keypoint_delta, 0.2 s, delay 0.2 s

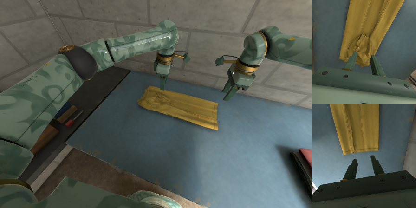R 311 338 350, -1 100 0, 25 1 97, 40. L 37 339 420, 0 100 1, -24 1 -97, 40. Base. Camera 1298, 0 76 65, 100 0 0

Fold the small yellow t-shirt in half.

R500500499501500501501500501 L500500500500500499500500499 B487409588
